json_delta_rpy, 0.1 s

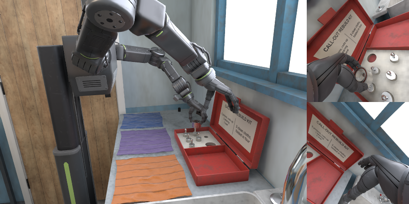R 485 -298 284, 0 0 -100, 100 0 0, 81, tips 13 -10 103, 18 89 104, 3 90 105, -11 90 102, -24 88 86. L 515 29 112, -1 0 -100, -82 57 1, 41, tips 13 -9 105, 20 -63 105, 5 -63 105, -9 -35 47, -18 -34 43. Base. Camera 218 -917 514, 8 96 -28, 99 -10 -5

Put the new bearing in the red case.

{"right": {"position": {"x": 0.1, "y": -0.3, "z": -0.1}}, "left": {"position": {"x": 7.1, "y": -16.7, "z": -0.2}, "grip": 0.33}}
